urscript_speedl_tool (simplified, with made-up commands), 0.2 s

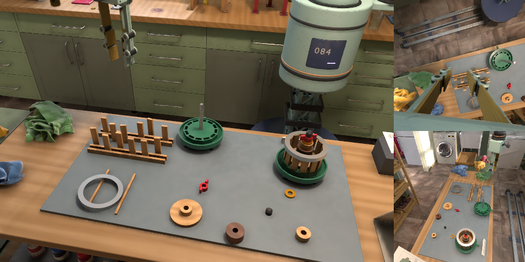R -218 430 894, -1 100 1, 83 1 -55, 50. Camera 687, 1 62 78, 100 -1 0

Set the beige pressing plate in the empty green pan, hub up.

speedl(in_tool([-0.109, 0.199, 0.065, -0.02, 0.02, 0.61]), a=5)
rq_move(182)
